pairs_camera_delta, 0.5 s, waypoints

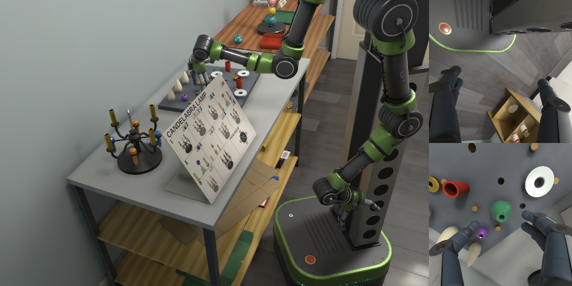R -66 -259 1822, 7 78 62, 52 50 -69, 72, tips 0 -45 145, 12 44 146, -12 44 146. L 550 281 1508, 45 65 61, 87 -46 -16, 126, tips 0 75 145, 12 -74 147, -12 -74 147. Base. Camera 1810, -7 -78 -62

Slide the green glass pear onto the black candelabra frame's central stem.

R: position x=+7 y=+43 z=+34 rotation rx=+0.2 ry=+0.1 rz=+0.4 grip=-19 thumb thumb_x=+0 thumb_y=+10 thumb_z=+0 index index_x=+0 index_y=-10 index_z=+0 middle middle_x=+0 middle_y=-10 middle_z=+0 | L: position x=+0 y=+0 z=+0 | base forward=+0 left=+0 turn_left=+0.0
